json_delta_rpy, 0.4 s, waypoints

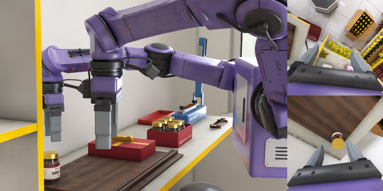R 641 -148 984, -1 0 -100, -44 90 0, 68. L 427 253 1075, 0 0 -100, 0 100 0, 94. Base. Camera 295 1179 1290, 6 -99 -14, -100 -7 1

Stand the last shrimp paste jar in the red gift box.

{"right": {"position": {"x": 7.2, "y": 14.3, "z": -9.8}, "rotation": {"roll": 0.2, "pitch": -0.6, "yaw": 0.0}}, "left": {"position": {"x": -0.5, "y": -1.0, "z": 0.5}}}
